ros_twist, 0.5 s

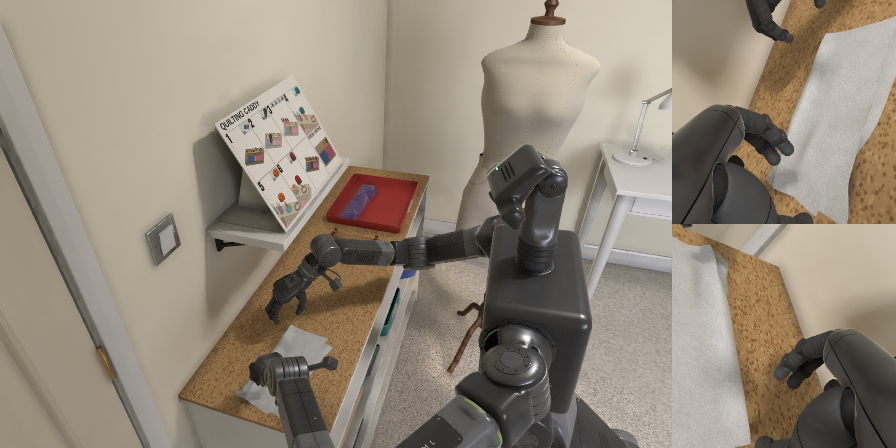R 591 -45 72, 16 -2 -99, 66 74 10, 52, tips 15 14 124, 24 80 126, 6 80 126, -10 40 66, -21 39 60. L 518 184 73, 16 2 -99, -68 73 -10, 52, tips 15 -13 124, 24 -81 125, 6 -80 125, -10 -40 66, -21 -39 59. Base. Camera 132 749 961, 30 -78 -55, -94 -34 -3

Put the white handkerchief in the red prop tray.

right_twist: {linear: {x: -0.009, y: 0.023, z: 0.006}, angular: {x: -0.07, y: -0.07, z: 0.52}}
right_gripper: {position: 0.052}
right_thumb: {thumb_x: 0.000, thumb_y: 0.000, thumb_z: 0.000}
right_index: {index_x: 0.000, index_y: 0.000, index_z: 0.000}
right_middle: {middle_x: 0.000, middle_y: 0.000, middle_z: 0.000}
right_ring: {ring_x: 0.000, ring_y: 0.000, ring_z: 0.000}
right_little: {little_x: 0.000, little_y: 0.000, little_z: 0.000}
left_twist: {linear: {x: -0.064, y: -0.011, z: 0.006}, angular: {x: 0.08, y: -0.08, z: -0.51}}
left_gripper: {position: 0.052}
left_thumb: {thumb_x: 0.000, thumb_y: 0.000, thumb_z: 0.000}
left_index: {index_x: 0.000, index_y: 0.000, index_z: 0.000}
left_middle: {middle_x: 0.000, middle_y: 0.000, middle_z: 0.000}
left_ring: {ring_x: 0.000, ring_y: 0.000, ring_z: 0.000}
left_little: {little_x: 0.000, little_y: 0.000, little_z: 0.000}
cmd_vel: {linear: {x: 0.000, y: 0.000}, angular: {z: 0.000}}
